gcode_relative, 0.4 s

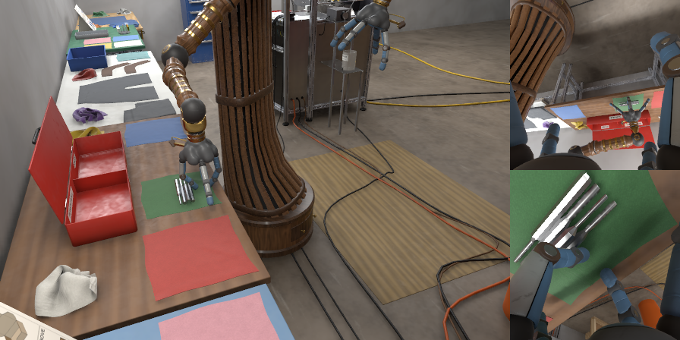R 207 -815 868, 0 0 -100, 66 75 0, 31, tips 0 -25 179, 144 0 160, 0 25 179, -146 0 158. L 561 -263 1241, -29 -18 -94, 94 -22 -25, 195, tips 0 110 179, 146 0 157, 0 -110 179, -146 0 157. Base. Camera 984 -1693 1599, -46 73 -51, 86 51 -3

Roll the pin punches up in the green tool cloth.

T1 G91 G1 X-0.5 Y-1.2 Z-0.4 A0.0 B0.0 C0.0 S0.0
T1 M100 (thumb) 0.0 15.0 -7.7
T1 M100 (index) -8.8 0.0 7.6
T1 M100 (middle) 0.0 -21.1 -10.6
T1 M100 (ring) 8.3 0.0 6.3
